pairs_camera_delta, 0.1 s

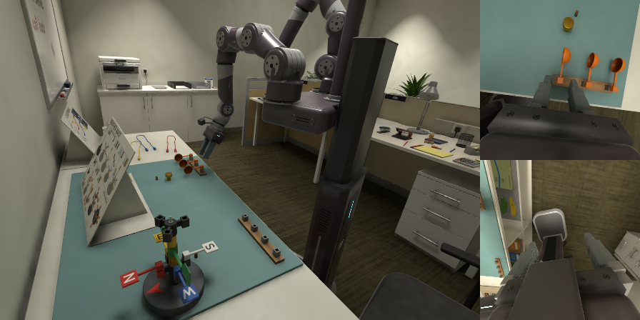R 176 -312 1228, -6 92 39, 65 -26 72, 94. L -162 -27 1097, -44 88 15, -48 -38 79, 35. Base. Camera 528, 6 -92 -39

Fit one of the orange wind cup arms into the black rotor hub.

R: position x=+0 y=+0 z=-1 rotation rx=+0.1 ry=+0.0 rz=+0.0 | L: position x=-4 y=+12 z=+4 rotation rx=-0.9 ry=+0.6 rz=+0.4 | base forward=+0 left=+0 turn_left=+0.0
